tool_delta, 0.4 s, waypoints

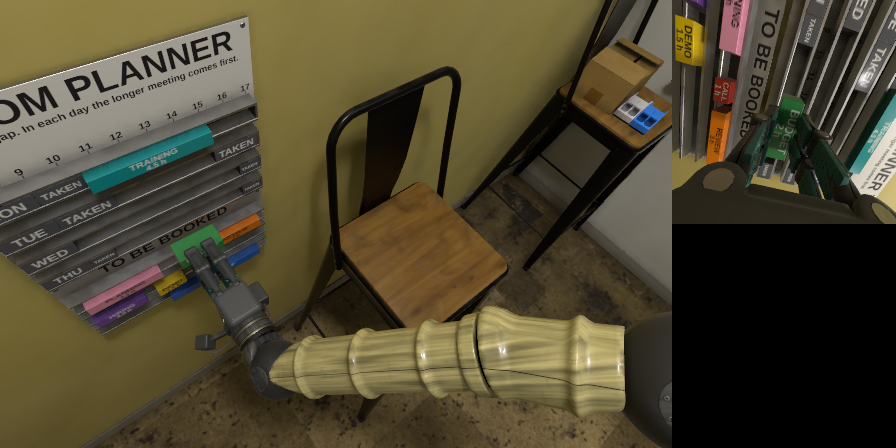R -159 645 332, -61 1 79, -1 -100 0, 25. Base. Camera 1633, 9 84 54, 99 -11 0

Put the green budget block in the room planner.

R411627500499500500475 B500500500
